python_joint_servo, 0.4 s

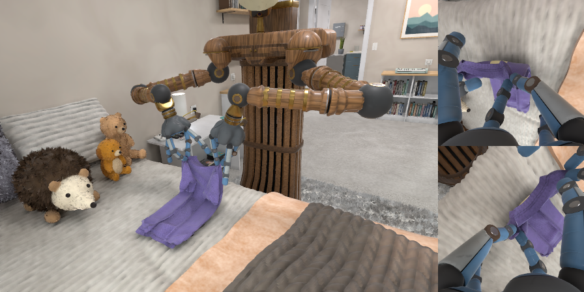R joints 49 79 -86 120 92 -80 65, 574 -80 171, -4 35 -94, 100 8 -2, 1, tips 0 2 175, 115 0 177, 2 23 176, -116 0 177. L joints 52 84 -88 123 91 -75 25, 572 92 182, 2 -35 -94, -70 66 -26, 0, tips 0 11 182, 115 0 177, 1 -8 183, -124 0 174. Torso joints 260. Base. Camera 1311 647 618, -74 -56 -37, -58 81 -7
right.servo_j([0.860, 1.386, -1.506, 2.087, 1.602, -1.397, 1.132])
right.gripper.move(0.001)
right.move_thumb(0.000, 0.002, 0.175)
right.move_index(0.115, 0.000, 0.177)
right.move_middle(0.002, 0.023, 0.176)
right.move_ring(-0.116, 0.000, 0.177)
left.servo_j([0.906, 1.470, -1.540, 2.150, 1.592, -1.308, 0.441])
left.gripper.move(0.000)
left.move_thumb(0.000, 0.011, 0.182)
left.move_index(0.115, 0.000, 0.177)
left.move_middle(0.001, -0.008, 0.183)
left.move_ring(-0.124, 0.000, 0.174)
torso.move(0.260)
base.move(0.000, 0.000, 0.000)

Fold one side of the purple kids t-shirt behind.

right.servo_j([0.825, 1.396, -1.462, 1.994, 1.643, -1.401, 1.329])
right.gripper.move(0.000)
right.move_thumb(0.000, 0.008, 0.171)
right.move_middle(0.000, 0.011, 0.170)
left.servo_j([0.889, 1.478, -1.501, 2.057, 1.644, -1.312, 0.593])
left.move_thumb(0.000, -0.009, 0.170)
left.move_middle(0.000, 0.017, 0.168)
left.move_ring(-0.129, 0.000, 0.171)
